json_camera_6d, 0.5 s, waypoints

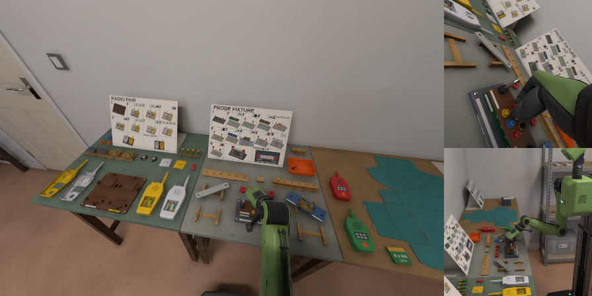R 134 234 684, 19 59 78, -36 -70 62, 4, tips 15 33 124, 16 60 126, 7 45 65, -10 42 57. Base. Camera 699, 0 -73 -69
{"arm": {"position": [0.134, 0.234, 0.684], "rotation": [-0.915, 0.395, -0.082, -0.359, -0.702, 0.615], "gripper": 0.004, "thumb": [0.015, 0.033, 0.124], "index": [0.016, 0.060, 0.126], "middle": [0.007, 0.045, 0.065], "ring": [-0.010, 0.042, 0.057]}, "base": [0.000, 0.000, 0.000]}

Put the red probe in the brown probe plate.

{"arm": {"position": [0.134, 0.227, 0.677], "rotation": [-0.917, 0.389, -0.086, -0.355, -0.701, 0.618], "gripper": 0.009, "thumb": [0.015, 0.030, 0.124], "index": [0.016, 0.061, 0.126], "middle": [0.007, 0.045, 0.066], "ring": [-0.010, 0.042, 0.057]}, "base": [0.000, 0.000, 0.000]}
